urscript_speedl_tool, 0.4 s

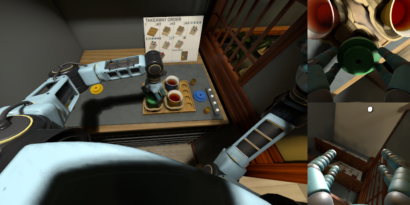R 311 60 168, -29 -94 19, 91 -33 -24, 85, tips 18 -50 131, 19 50 131, -19 50 131, -19 -50 131. L -1 497 326, 0 100 0, 75 0 -66, 72, tips 19 44 131, 19 -45 131, -19 -45 131, -19 44 131. Base. Head 17 60. Camera 1470, 0 87 50, 100 0 0

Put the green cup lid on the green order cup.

speedl(in_tool([0.001, 0.000, 0.000, 0.00, 0.00, 0.00]), a=5) # right
rq_move(61) # right
set_thumb([0.000, 0.000, 0.000]) # right
set_index([0.000, 0.000, 0.000]) # right
set_middle([0.000, 0.000, 0.000]) # right
set_ring([0.000, 0.000, 0.000]) # right
speedl(in_tool([-0.001, 0.000, 0.015, 0.00, 0.00, 0.00]), a=5) # left
rq_move(125) # left
set_thumb([0.000, 0.000, 0.000]) # left
set_index([0.000, 0.000, 0.000]) # left
set_middle([0.000, 0.000, 0.000]) # left
set_ring([0.000, 0.000, 0.000]) # left
set_base([0.000, 0.000, 0.000])
set_head([0.00, 0.00])
